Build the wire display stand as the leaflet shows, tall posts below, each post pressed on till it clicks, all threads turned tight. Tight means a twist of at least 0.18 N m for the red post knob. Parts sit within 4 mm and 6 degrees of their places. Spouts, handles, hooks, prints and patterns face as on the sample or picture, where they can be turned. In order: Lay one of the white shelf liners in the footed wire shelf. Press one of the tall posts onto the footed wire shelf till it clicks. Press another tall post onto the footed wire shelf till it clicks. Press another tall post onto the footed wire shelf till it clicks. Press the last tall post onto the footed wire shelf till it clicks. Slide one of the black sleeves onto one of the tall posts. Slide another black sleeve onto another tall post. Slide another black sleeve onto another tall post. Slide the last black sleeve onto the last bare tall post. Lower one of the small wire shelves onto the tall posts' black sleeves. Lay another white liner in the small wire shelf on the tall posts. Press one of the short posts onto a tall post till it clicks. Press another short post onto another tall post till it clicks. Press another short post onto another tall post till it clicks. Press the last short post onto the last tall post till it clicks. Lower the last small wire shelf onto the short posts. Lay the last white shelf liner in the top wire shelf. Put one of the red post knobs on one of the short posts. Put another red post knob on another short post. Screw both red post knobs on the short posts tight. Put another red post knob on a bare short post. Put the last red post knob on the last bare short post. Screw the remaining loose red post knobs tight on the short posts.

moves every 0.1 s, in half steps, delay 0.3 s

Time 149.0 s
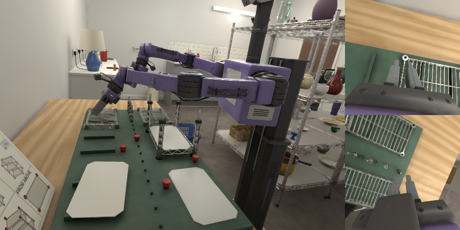C518 R445561545465593491429480567020e529518602 L419579470443580482470500595020e519530431

R414560466477542505500
R414566466477540505500
R417570466478538504500
R435564474482530505500e472538436 L500500500e499500502
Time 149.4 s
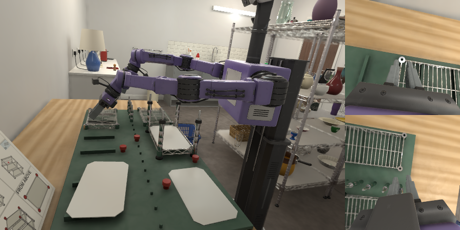C518 R432569540461591489448487584020e522522594 L416583471441579482471500596020e519533435

R455550483488522504500e482534453
R477530491
hold
hold
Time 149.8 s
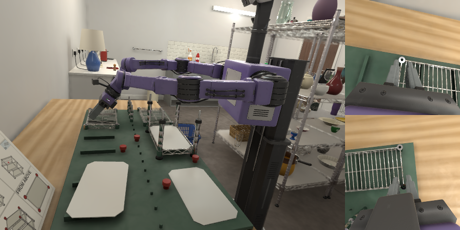C518 R419580534457589487467498594020e516527581 L416583471441579482472500596020e519533434

R500502500
hold
hold
R500510500 L501510498e497512500
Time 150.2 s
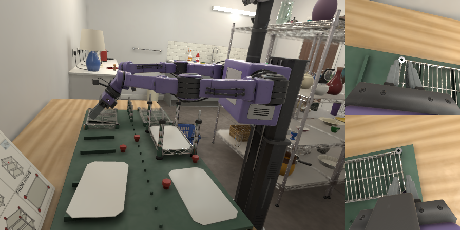C518 R416584533455588487472500596020e515530578 L416583471441579482472500596020e519532435

R501522498 L501520498
R501532498 L501532498
R500536500 L500536500
R502534501 L500534500
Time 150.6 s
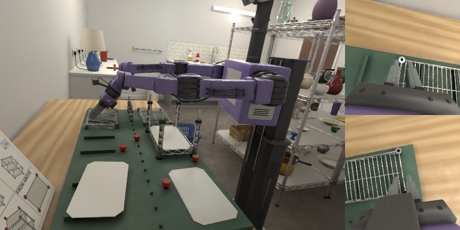C518 R416584533455588487472500596020e515530579 L416584471441579482471500596020e519532435

R502528501 L500528500
R500518500
R500510500
hold
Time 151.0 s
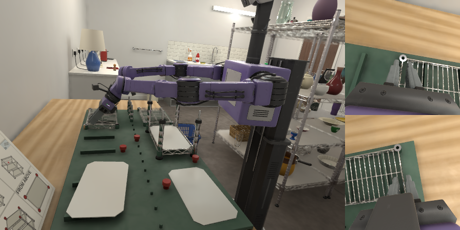C518 R416590533455588487472500596020e515533578 L416589471441579482471500596020e519535435

hold
hold
R500502500500500500480 L500502500501500498480
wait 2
L500502500
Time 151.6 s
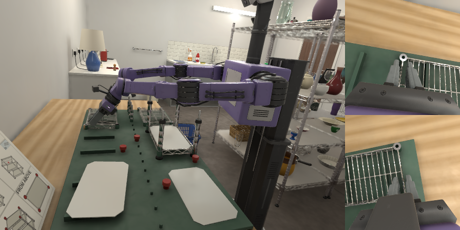C518 R416591533455588487472500596020e515534578 L416591471441579482471500596020e519536436

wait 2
R500494500 L500494500
R500484500 L500484500
R500468500 L500468500
R501452498 L503452500
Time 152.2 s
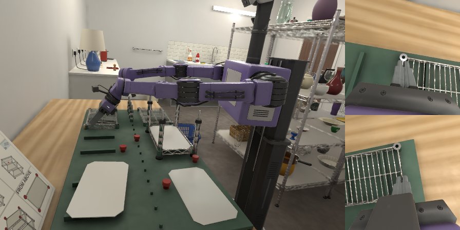C518 R416591533455588487472500596004e515534578 L416591471441579483471500596003e519536436

R504440498 L503440500e502478487
R506430499e501470508 L506430499e499476484
R510416500e505468513 L509418501
R512404501 L513404502
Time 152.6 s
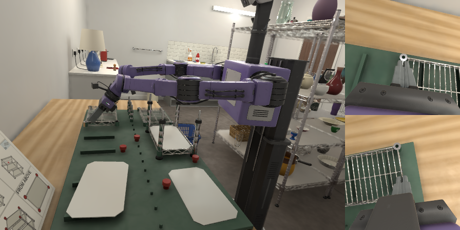C518 R416587533455588487472500596004e515532579 L416586471441579483471500596003e519534435

R516390502 L516390502
R519386501 L519384501
R522384501 L522384501e503452485
R522384501 L522384501e505452489
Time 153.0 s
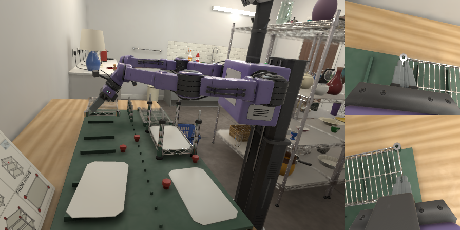C518 R417573533455588487472500596004e516526580 L418573471441579483471500596003e519529432

R520384499 L520386499e506452495
R519386501 L519386501e506452502
R517398500 L517398500
R514412500 L514412500
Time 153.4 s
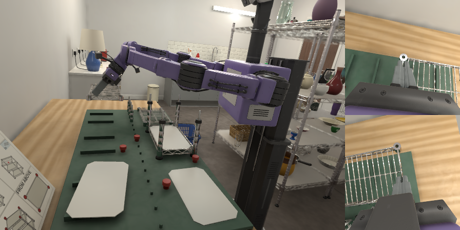C518 R420555534455588487472500596004e517518582 L421554471441579483471500596003e519521429

R510436500e503478492 L510436500
R506456502 L506456502
R503476500 L502476501
hold
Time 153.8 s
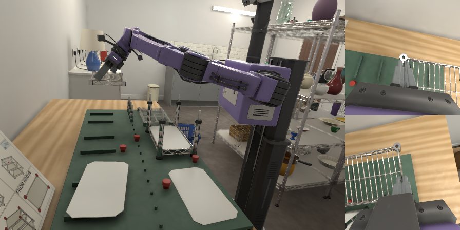C518 R423538534455588487472500596004e518510581 L423538471441579483472500596003e520513430

L501494498
hold
hold
hold
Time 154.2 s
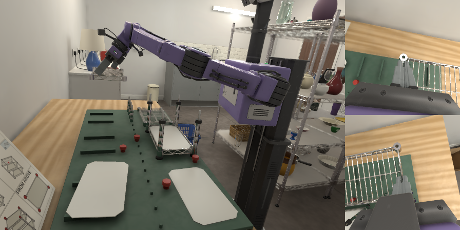C518 R423534534455588487472500596004e519509581 L424534471441579483472500596003e521510431

R502498501
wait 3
B497500505
B487500519
R504496498 L504498498 B474499539
B464498557
